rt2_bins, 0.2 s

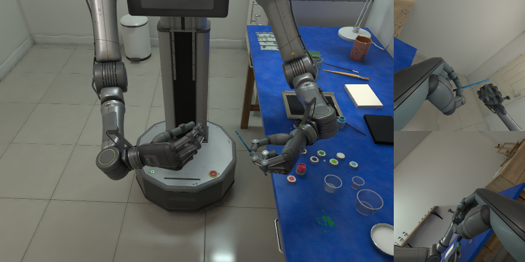R 613 84 960, -67 73 17, 74 62 27, 22, tips 18 36 148, 28 76 149, 8 75 149, -12 48 79, -26 46 71. L 667 233 921, -1 -98 -19, -100 1 2, 0, tips 21 -45 128, 23 -62 130, 8 -53 77, -12 -50 69, -26 -49 62. Camera 1259 119 1536, -74 -3 -67, -4 100 0

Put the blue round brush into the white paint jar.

0 138 144 137 128 128 126 207 128 128 128 128 128 128 128 128 128 128 128 128 128 128 128 113 114 135 109 128 128 255 128 128 128 128 128 128 128 128 128 128 128 128 128 128 128
